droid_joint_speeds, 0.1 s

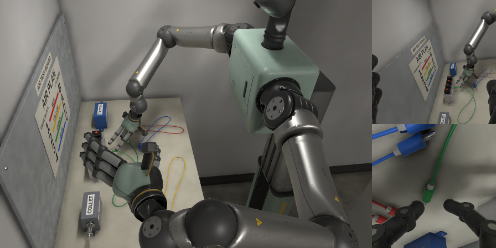R joints 75 45 -112 95 -57 -33 90, 537 -319 928, 27 -22 -94, 67 74 2, 23, tips 0 -21 145, 23 99 132, 0 19 146, -23 98 133. L joints 27 79 2 93 -59 62 130, 511 359 1484, 28 -96 -10, -91 -23 -34, 126, tips 0 76 145, 23 -74 147, 0 -74 147, -23 -74 147. Torso joints 939. Base. Camera 472 839 1939, -15 -76 -63, -99 15 5

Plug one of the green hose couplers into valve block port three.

[-0.04, -0.11, 0.03, -0.12, -0.16, 0.01, 0.26, 0.82, 0.000, 0.000, 0.000, 0.000, 0.012, -0.021, 0.000, 0.000, 0.000, 0.000, -0.013, 0.013, -0.02, -0.01, 0.03, 0.01, -0.01, -0.01, 0.00, 0.00, 0.000, 0.000, 0.000, 0.000, 0.000, 0.000, 0.000, 0.000, 0.000, 0.000, 0.000, 0.000, 0.002, 0.000, 0.000, 0.00]
